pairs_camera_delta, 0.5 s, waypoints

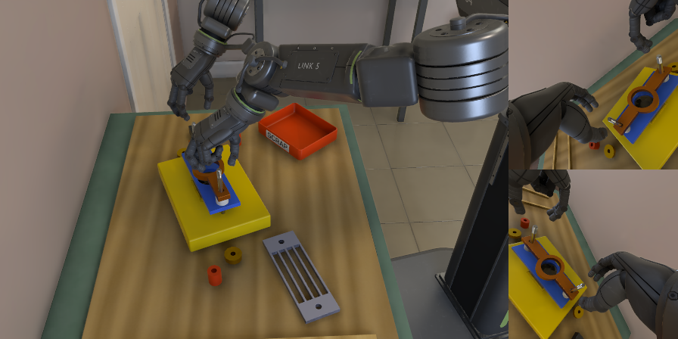R -114 -118 1006, 4 75 66, -81 41 -41, 38, tips 13 14 105, 20 64 106, 5 65 106, -8 33 56, -18 33 50. L -65 -14 887, 3 75 66, 99 -11 8, 38, tips 12 -14 104, 20 -64 105, 5 -65 105, -8 -33 55, -18 -33 50. Base. Camera 757, -3 -75 -66

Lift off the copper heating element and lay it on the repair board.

R: position x=-5 y=+51 z=+34 rotation rx=-0.2 ry=-0.5 rz=-0.1 grip=+1 thumb thumb_x=+0 thumb_y=+1 thumb_z=+0 index index_x=+0 index_y=-1 index_z=+0 middle middle_x=+0 middle_y=-1 middle_z=+0 ring ring_x=+0 ring_y=+0 ring_z=+0 little little_x=+0 little_y=+0 little_z=+0 | L: position x=+4 y=+38 z=+49 rotation rx=+0.0 ry=-0.3 rz=-0.4 grip=+1 thumb thumb_x=+1 thumb_y=-1 thumb_z=+0 index index_x=+0 index_y=+1 index_z=+0 middle middle_x=+0 middle_y=+1 middle_z=+0 ring ring_x=+0 ring_y=+0 ring_z=+0 little little_x=+0 little_y=+0 little_z=-1 | base forward=+0 left=+0 turn_left=+0.0
